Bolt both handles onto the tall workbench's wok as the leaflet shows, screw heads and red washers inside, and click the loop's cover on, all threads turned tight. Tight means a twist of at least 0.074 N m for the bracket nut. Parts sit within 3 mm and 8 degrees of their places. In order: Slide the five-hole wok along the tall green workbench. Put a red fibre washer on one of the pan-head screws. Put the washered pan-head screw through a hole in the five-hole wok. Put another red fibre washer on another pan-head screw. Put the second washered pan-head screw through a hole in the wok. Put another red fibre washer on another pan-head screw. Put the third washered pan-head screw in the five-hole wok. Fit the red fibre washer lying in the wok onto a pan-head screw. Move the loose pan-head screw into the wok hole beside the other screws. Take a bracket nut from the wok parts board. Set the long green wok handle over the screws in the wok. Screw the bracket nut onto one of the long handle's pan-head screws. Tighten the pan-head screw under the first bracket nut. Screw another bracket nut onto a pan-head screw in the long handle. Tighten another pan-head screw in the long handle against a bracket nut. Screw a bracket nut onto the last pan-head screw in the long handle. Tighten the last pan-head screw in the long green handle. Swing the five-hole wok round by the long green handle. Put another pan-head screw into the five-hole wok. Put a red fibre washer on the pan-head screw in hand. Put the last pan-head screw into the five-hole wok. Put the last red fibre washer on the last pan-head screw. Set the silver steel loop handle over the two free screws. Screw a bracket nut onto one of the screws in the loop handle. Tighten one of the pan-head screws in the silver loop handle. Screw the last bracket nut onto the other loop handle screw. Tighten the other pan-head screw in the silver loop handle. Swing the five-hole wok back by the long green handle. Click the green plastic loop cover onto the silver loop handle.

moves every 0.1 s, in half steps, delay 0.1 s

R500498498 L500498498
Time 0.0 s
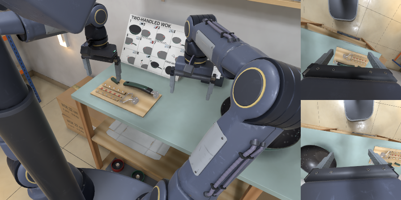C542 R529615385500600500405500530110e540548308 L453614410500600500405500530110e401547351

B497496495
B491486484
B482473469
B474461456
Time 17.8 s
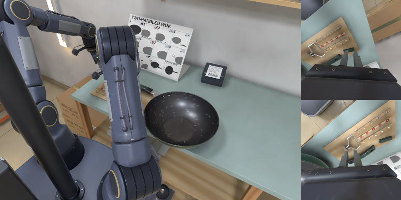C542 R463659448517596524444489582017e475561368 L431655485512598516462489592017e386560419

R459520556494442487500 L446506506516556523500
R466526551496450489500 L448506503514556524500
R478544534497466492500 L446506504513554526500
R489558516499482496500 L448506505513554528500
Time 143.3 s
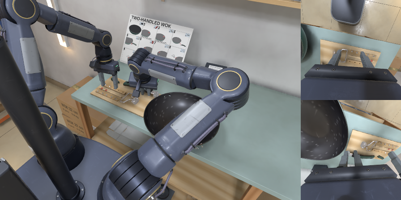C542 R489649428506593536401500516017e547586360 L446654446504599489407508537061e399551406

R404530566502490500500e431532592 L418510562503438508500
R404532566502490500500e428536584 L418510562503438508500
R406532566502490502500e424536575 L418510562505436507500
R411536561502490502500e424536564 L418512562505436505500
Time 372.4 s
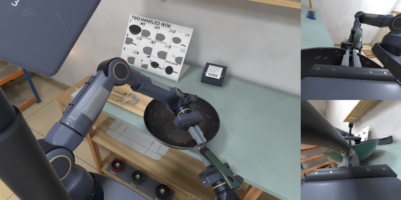C542 R545667369465472589590515540007e591642254 L546663370540522411411485456010e464602399

L495502497522524443500
L497500496510510476500
hold
hold
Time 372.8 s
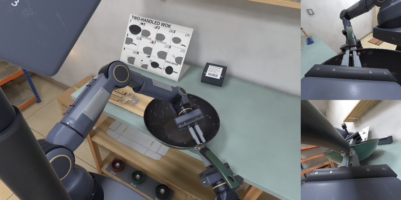C542 R545667369465472589590515540007e591642254 L545663369534522408408530474010e464606400

L500500498500500500510
L500500498500500500503
L500500498497496507500
L500500500484484537500
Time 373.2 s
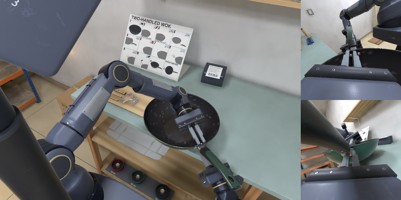C542 R545667369465472589590515540007e591642254 L545663369534522409408530474010e464606400

L502498502470470570500
L505500503463464590500
L505502503462462596500
L502502502462462596500
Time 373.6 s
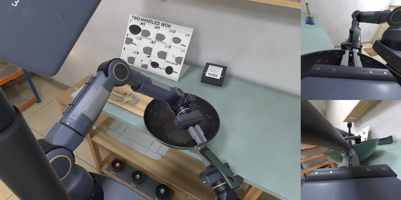C542 R545667369465472589590515540007e591642254 L546662370541522411414478455013e464603399

L500502502460462595500
L500504502462462592500
L501504504462462594497e519464470
L498504502462462594500
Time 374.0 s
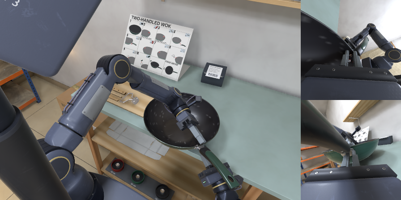C542 R545667369465472589590515540007e591643254 L547663370548528417462421452013e465596395

L498502502465464588500
L498502500477476555500
L498500500490490522500
L498498498499498504497
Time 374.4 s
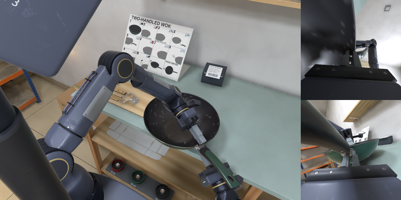C542 R545666369465472589590515540007e591642254 L547664371549535420515406468011e469589390

L498498498500502500500
hold
hold
hold
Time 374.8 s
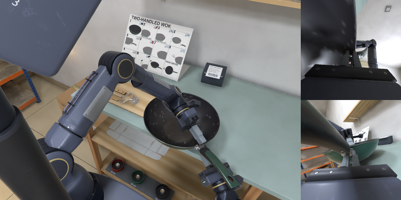C542 R545666369465472589590515540007e591642254 L547664371549535420516406469011e469590390

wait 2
L496498501500500500503
hold
L496498503
L496498501500500498496
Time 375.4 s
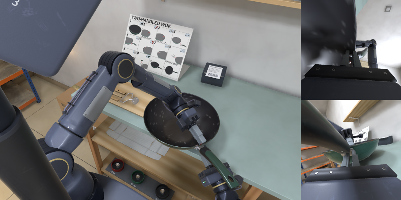C542 R545666369465472589590515540007e591642254 L547664371548535420516406469012e469590390

hold
hold
hold
hold
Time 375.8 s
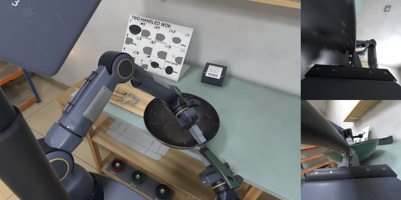C542 R545666369465472589590515540007e591642254 L547664371549534420515406469009e469590390

hold
L498498498503502495500
L498496498516514463497
L497494496530528430500
L497494496537536410500
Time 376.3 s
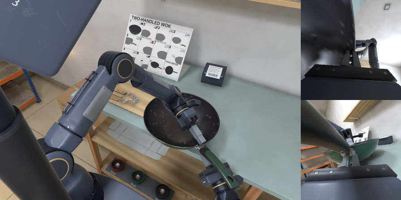C542 R545666369465472589590515540007e591642254 L547664371549533419505407464008e468590391

L495494497538538406500
L495494497538538406500
L493494497540536405500
L493496497540536405500
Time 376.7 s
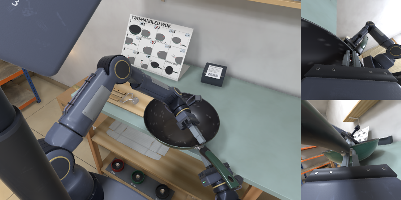C542 R545667369465472589590515540007e591642254 L546663370545525414440437450008e465597396

L491498497538536406500
L491498497538536408500
L493500497535534412500
L496500499524522443500
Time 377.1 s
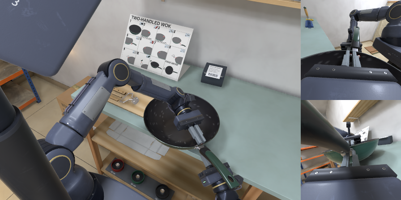C542 R545667369465472589590515540007e591643254 L545662370538522410408503462008e464604399

L498500498510510476500
hold
hold
L498498500500498500505
